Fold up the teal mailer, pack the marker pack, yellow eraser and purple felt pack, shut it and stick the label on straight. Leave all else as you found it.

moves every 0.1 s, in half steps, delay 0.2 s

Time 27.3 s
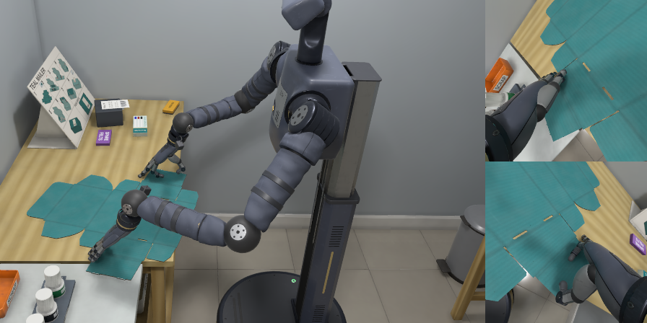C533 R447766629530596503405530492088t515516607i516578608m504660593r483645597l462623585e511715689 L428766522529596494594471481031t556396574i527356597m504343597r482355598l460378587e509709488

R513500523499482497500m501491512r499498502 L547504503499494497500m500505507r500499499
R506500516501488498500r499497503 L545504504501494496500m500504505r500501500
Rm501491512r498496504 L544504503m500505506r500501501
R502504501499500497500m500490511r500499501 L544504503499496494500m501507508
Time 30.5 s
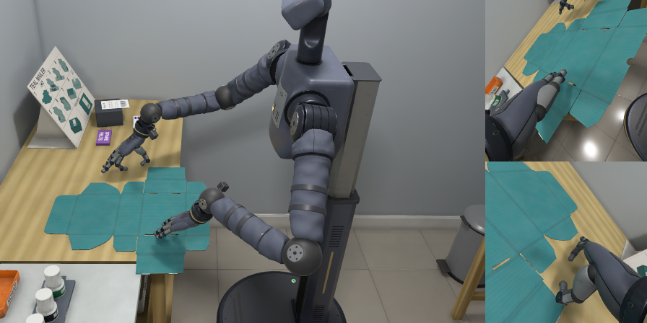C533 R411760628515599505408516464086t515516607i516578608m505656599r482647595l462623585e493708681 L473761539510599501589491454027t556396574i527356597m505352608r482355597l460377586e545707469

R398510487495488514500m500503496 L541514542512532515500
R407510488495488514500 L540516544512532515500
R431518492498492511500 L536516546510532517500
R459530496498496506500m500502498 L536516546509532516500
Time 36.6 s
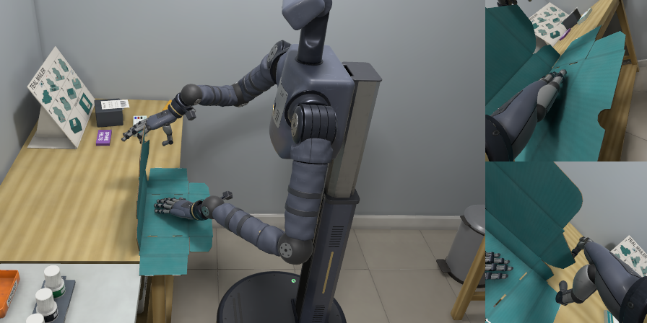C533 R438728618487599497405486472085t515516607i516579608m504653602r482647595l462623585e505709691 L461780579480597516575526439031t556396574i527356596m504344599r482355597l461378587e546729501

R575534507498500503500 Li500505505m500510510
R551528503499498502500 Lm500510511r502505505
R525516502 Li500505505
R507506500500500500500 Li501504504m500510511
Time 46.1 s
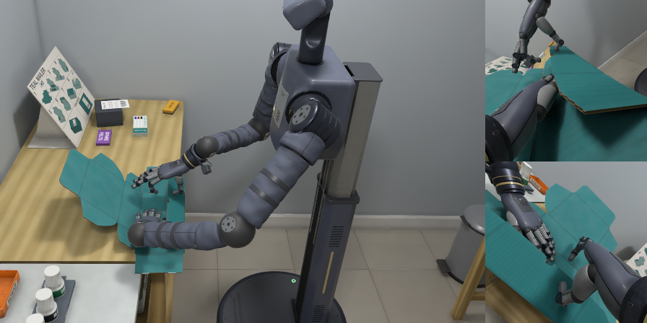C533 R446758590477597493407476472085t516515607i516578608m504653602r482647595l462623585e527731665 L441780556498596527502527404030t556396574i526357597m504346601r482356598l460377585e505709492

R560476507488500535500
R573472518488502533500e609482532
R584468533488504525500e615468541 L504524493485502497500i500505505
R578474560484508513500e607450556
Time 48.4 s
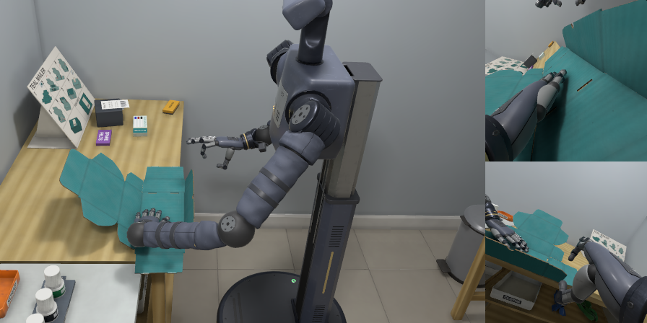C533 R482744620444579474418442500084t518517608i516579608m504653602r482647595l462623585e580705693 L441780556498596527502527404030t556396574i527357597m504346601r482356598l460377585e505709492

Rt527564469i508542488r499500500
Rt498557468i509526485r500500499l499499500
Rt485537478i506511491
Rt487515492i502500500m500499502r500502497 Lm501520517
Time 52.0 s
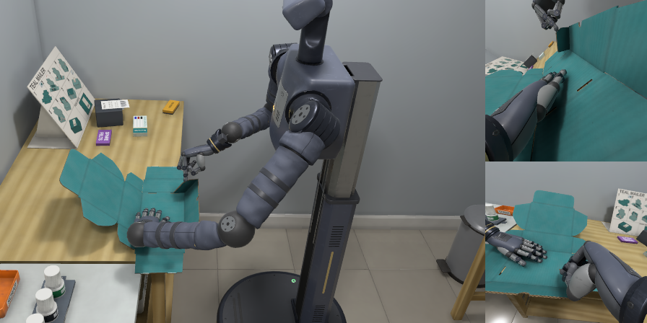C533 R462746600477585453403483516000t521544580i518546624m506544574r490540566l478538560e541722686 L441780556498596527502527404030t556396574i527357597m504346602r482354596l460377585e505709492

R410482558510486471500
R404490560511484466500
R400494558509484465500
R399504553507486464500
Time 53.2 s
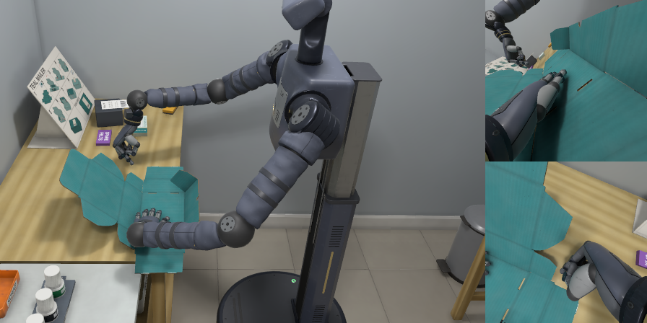C533 R411753627543585469410542491000t521544580i518548625m506544574r490540566l478538560e486702680 L441780556498596527501527404030t556396574i527357597m504346601r483355597l460377585e505709492

R505528460
R515498464499502509500 Li501501501
R534478485497502522500e543512551 Lm502523519
R552470501496502531500e569514576
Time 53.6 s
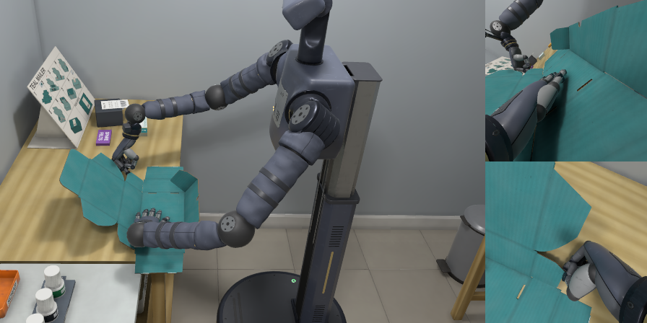C533 R412762620542585470410542491000t521544580i518548625m506544574r490540566l478538560e485705673 L441780556498596527501527404030t556396574i527356597m504346601r482355597l460377585e505709492

R562470501489502534500 Li500502502m501524520r500501501
R564476490485502533500i499499500 Li500502502l499499499
R563482478480502533500 Li500502502
R556486463479500531500i500497499
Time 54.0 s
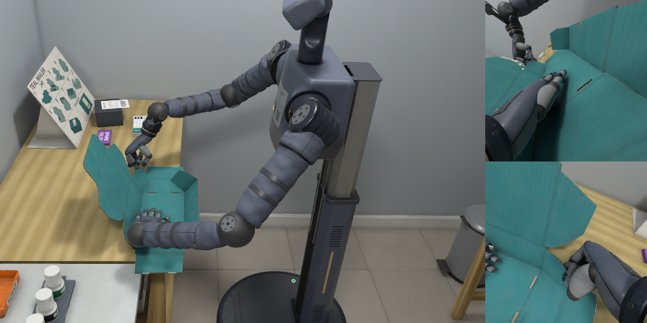C533 R422756619521591464402519491000t521544580i517550625m506544574r490540566l478538560e498708686 L441780556498596527501527404030t556396574i527356597m504346602r482355597l461376585e505709492

R545488448479500531500 Ll498501501
R525490435484500528500 Lm502523520
R500494428491500520500i500497499
R480500433495500514500 Li501502502l498501500
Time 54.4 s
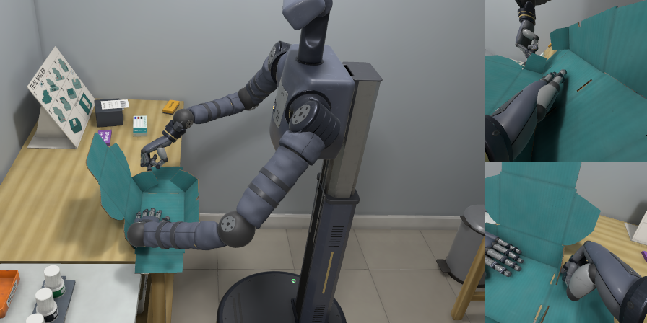C533 R433752610500587451401494490000t521544580i517549625m506544574r490540566l478538560e514713692 L441780556498596527501527404030t556396574i526357597m504346602r482355597l461376584e505709492

R472510445499500509500 Lm503524520
R469514460501500506500 Lm503523520
R474510470499500504500 Lm502524520l500501500
R490500483
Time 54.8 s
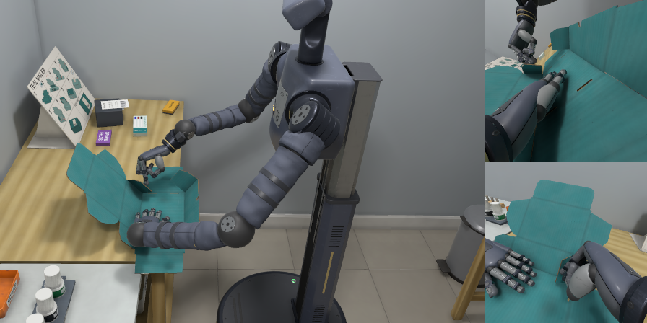C533 R429752597491586449402484491000t521544580i517546624m506544574r490540566l478538560e515721682 L441780556498596527501527404030t556396574i527357597m504346601r483355597l459377585e505709492

R507484500i500501500 Li500502503l501500500
R524466514 Ll501500501
R536452525
R550452536504500505500 Li500502502l501500500
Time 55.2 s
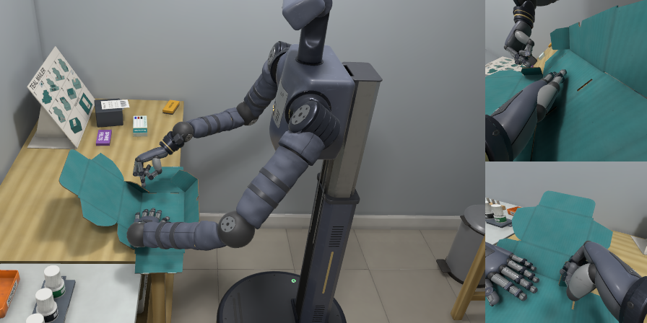C533 R429750595490585449402482491000t521544580i518546624m506544574r490540566l478538560e514722678 L441780556498596527501527404030t556396574i527356597m504346602r483355597l459378585e505709492

R562464547508500513500e556482557 Li500501501m502524519
R573480556511502519500e579478561
R579490565514504526500e606476557 Li500502502l500499500
R583494570516504530500e625470551
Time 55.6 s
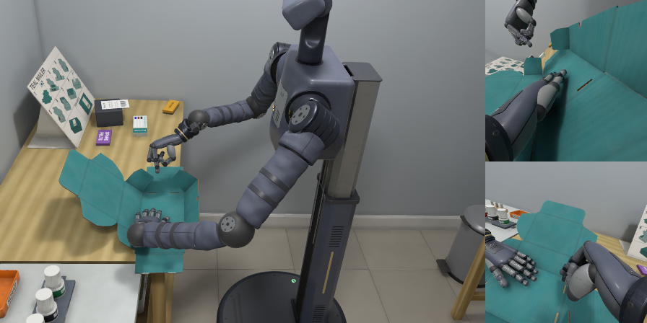C533 R440741604484586452403476490000t521544580i518545624m506544574r490540566l478538560e522719688 L441780556498596527501527404030t556396574i527356597m504346602r483355597l461378585e505709492

R584496572518502531500e636462541
R584498569519502530500
R582500568517502528500 Ll499499498
R571500560514502526500 Lm502524520l499499498
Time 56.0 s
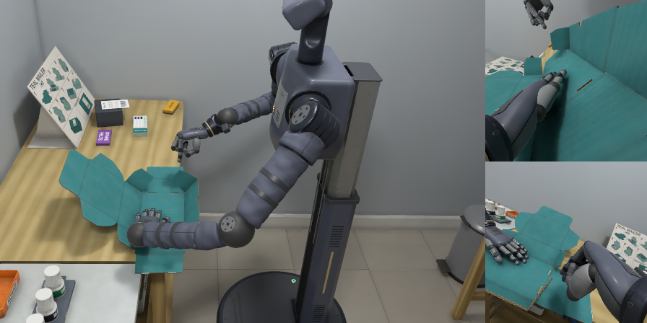C533 R458739619463585463411457489000t521544580i518545624m506544574r490540566l478538560e548713699 L441780556498596527502527404029t556396574i527357597m504347602r483355597l460377585e505709492

R554502546513504521500 Ll500500499
R531504528508502513500 Ll500501501
R511504512
hold
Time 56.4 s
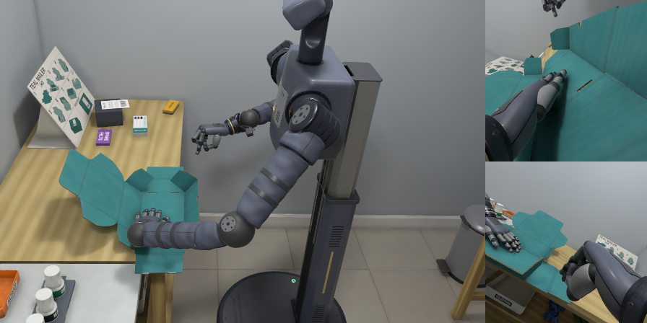C533 R471739631448581472419443486000t521544580i518545624m506544574r490540566l478538560e577703697 L441780556498596527502527404029t556396574i527357597m504347602r483355597l460376584e505709492

hold
hold
hold
hold
hold
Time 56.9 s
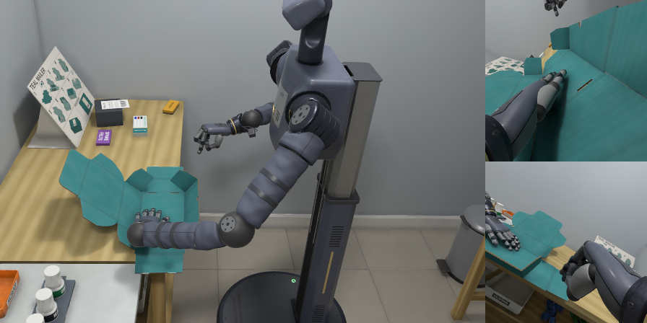C533 R472739632448580472420442485000t521544580i518545624m506544574r490540566l478538560e582702695 L441780556498596527502527404030t556396574i527357597m505346602r483355597l460377585e505709492

Rt500500502i499505501
Rt499499515i499514504m499501511r500499505l500500501 Lr499500501
Rt497483537i500540505m498511532r499502526l501498514
Rt494455542i501552501m498541547r497529551l498511538
Rt495449528i503540498m499554539r496557550l495543546 Li499502502r500501500
Rt497461509i504522497m500546519r498558529l493565528 Lr501503503
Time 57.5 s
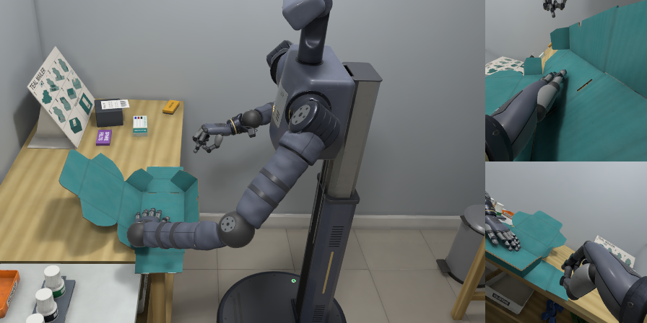C533 R472739632448580472420442485006t519538606i517569629m505547596r490539582l479536568e582702695 L441780556498596527502527404030t556396574i527357597m505346602r482355597l460377585e505709492

Rt499481498i503513497m500524503r500542506l496551508 Lm501525521r501504504
Rt500492498m500513499r501516498l499528494 Lr500499498
Rr500509498l500510495 Li500501502
Rm500505500r500504499 Li500501502m501523519r500498496
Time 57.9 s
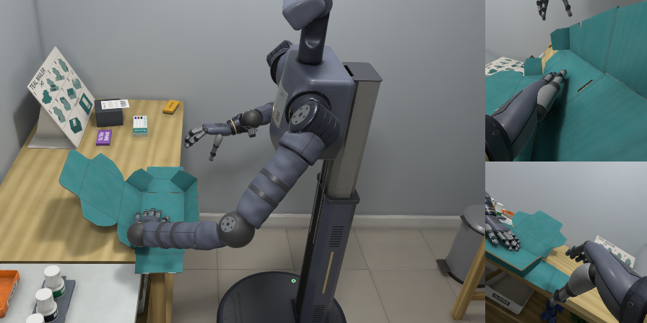C533 R472739632448580472420442485096t515490624i521602625m504600626r487601623l472598606e581702695 L441779556498596527501527404029t556396574i527357597m504347603r482357600l460377585e505709492

Li500501501r501499497
R498508503501502503500t500508501i500488501m500490500r500490500l500494503 Li500500501r501499496
R500524510500502510500t500512501i500484501m500488500r500488500l500491504
R502544518499500519500t500514501i500486501m500488500r500488500 Li500501501r501502500
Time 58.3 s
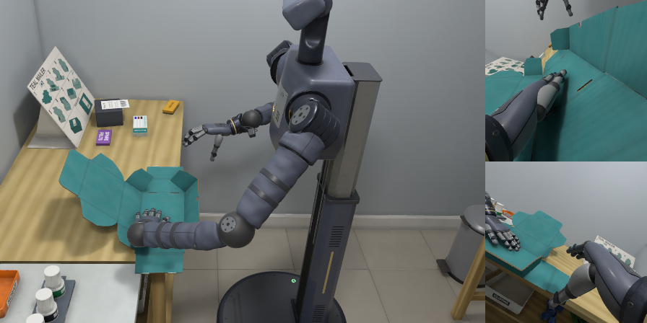C533 R472739632447580472420442485096t515488623i521606624m504606625r487607622l472604602e582702695 L441779556498596527501527404029t556396574i527357597m504347602r482356599l460377585e505709492

R505562525499500526500t500513500i500488500m500488500r500488500l500495502 Lr500500499
R509576530499500531500t500512500i500494500m500488500r500488500l501490503e547548324 Lm502524519r500501503
R510584531498500535500t500506500i500496500m500495500r500495500l501490503e508550341
R510586531498500539500t500504500i500498500m500496500r500496500e472548399
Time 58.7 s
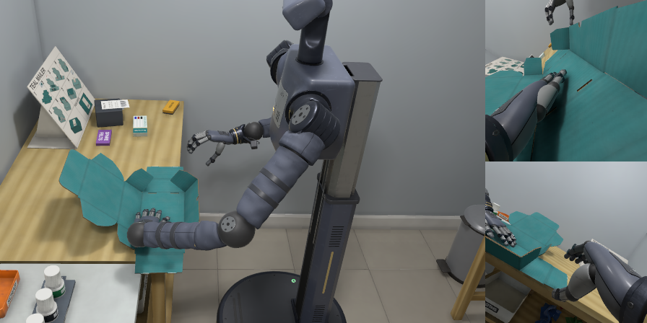C533 R473749637435571472430430486069t515504624i521587625m504590625r487590622l472595607e593708675 L441780556498596527501527404030t556396574i526357597m504347602r483356597l460377585e505709492

R508584532498502539500t500504500i500497500m500499500e451546462 Lr499500500
R502584533496502538500t500501500i500499500r500498500e433548506
R493584529495500535500t500504500i500498500m500499500e414552524 Lr499499500
R479580520496500531500t499500500i501500500m500499500e395552523 L504524493
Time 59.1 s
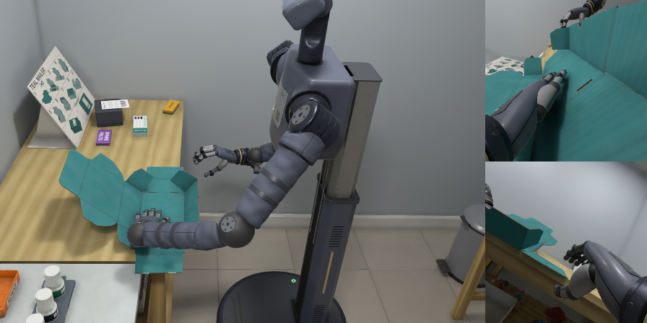C533 R475766644418549472452413488058t515511624i521583625m504584625r487584622l473586609e589718652 L441780556498596527501527404030t556396574i527356597m504347602r483355598l460377585e505709492

R462570506497500527500i501500500e381548509
R449554497497500519500i500501500e380540499
R442532492496500509500t500499500e406526497 Lr500500499
R450508492499500502500 Lr500501500
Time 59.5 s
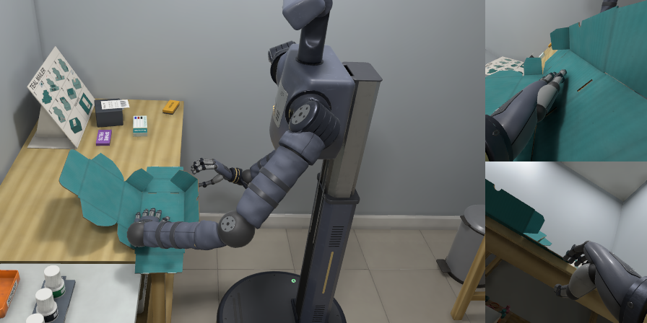C533 R469781647408527471474404492057t515512624i522583625m504583625r487584622l473585609e567729655 L441780556498596527501527404029t556396574i527357597m504347602r482355597l460377585e505709492

R467476492501504496500 Lm502524520
R483448493503506492500
R494430491504504491500e582478514
R494420484504500491500e575470539
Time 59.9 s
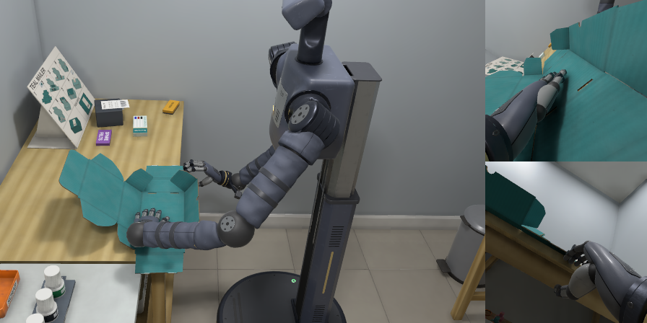C533 R460779646407526473475403493057t515511624i521583625m504583625r487584622l473585609e556732654 L441780556498596527501527404030t556396574i527356597m504347602r482355597l460377585e505709492

R491420477502496489500e561468553
R488422468502490489500i500501500e542468555 Li501501502
R489426459503486488500e531472547 Lr500501501
R489432452505484486500i501503500m499500500 Lr500500501
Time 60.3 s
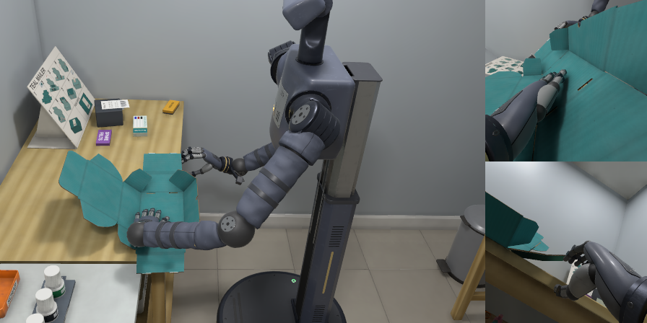C533 R459763642410533473468406490056t515511624i521581625m505583625r487584622l473585609e572727660 L441780556498596527502527404030t556396574i526356597m503346602r482355597l460377585e505709492

R494438445506480485500
R498446438507474486500 Lm504524520
R499456434508472484500
R495466432507470486500i500502500m501500500 Li501502501m504524521r501500499
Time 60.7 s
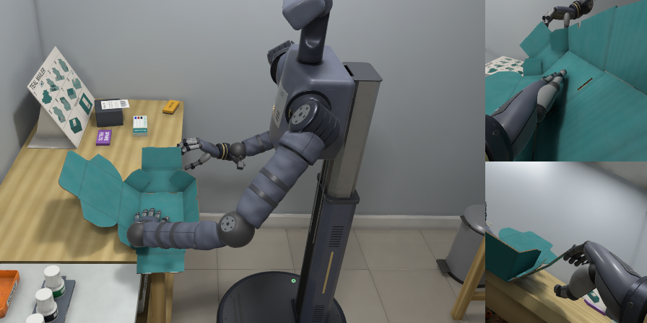C533 R458749631418544462460410481057t515511624i521582625m503583625r487584622l473585609e577721670 L441780556498596527502527404030t556396574i526356597m503346601r482355597l460377585e505709492

R495474436508466488500 Lr501499499
R493484447508464488500 Li501502501r501500500
R489492463508464488500 Li501501499m504523519r500501501
R485498475508462491500 Li501500499
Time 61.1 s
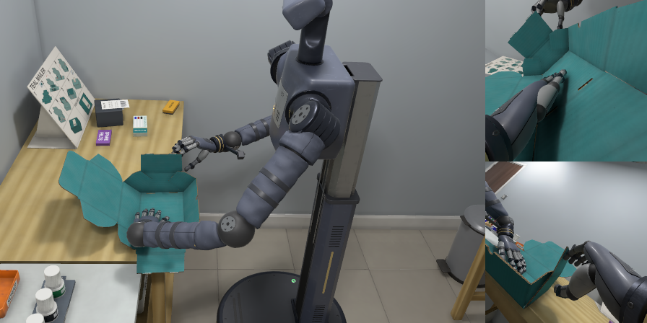C533 R459742616434554448458416466057t515511624i521583625m504583625r487584622l473585609e568717686 L441779556498596527502527404029t556396574i527357598m504347602r483354596l460377585e505709492

R483504479511464491500 Li501500498
R483506479514466490500i500501500 Li501499497
R483508479518466488500 Li501499496
R482508480518468488500 Li501498495
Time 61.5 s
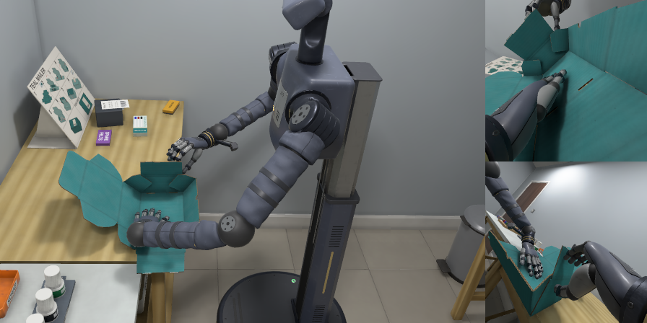C533 R457742610453562437463422450058t515511624i521584625m504583625r487584622l473585609e546710702 L441779556498596527502527404029t556396574i527357598m504347603r483356598l460377585e505709492

R484508484516474491500i500499500 Li501498495
R488506489512482493500 Li500499498m504523519
R496504499505494496500 Li499500501
R502498511497508501500i500498500 Li499500502m505523519
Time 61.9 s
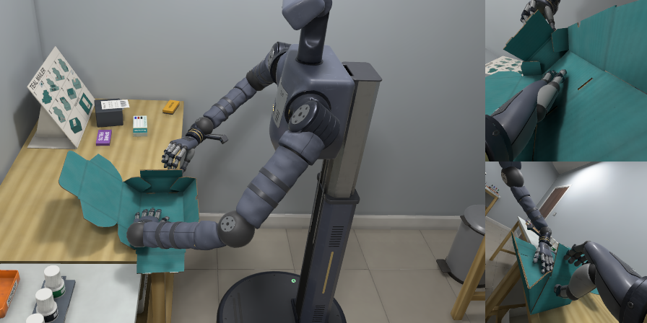C533 R455744606471572437471431434058t515511624i521585625m504583625r487584622l473585609e523699709 L441780556498596527502527404030t556396574i528355593m504346602r483355597l460377585e505709492

R509494526489520505500 Li499501503m505524520
R513488538487528508500 Lr499500501
R517482543488534507500 Li500502502
R519472544495536504500 Lm504525520
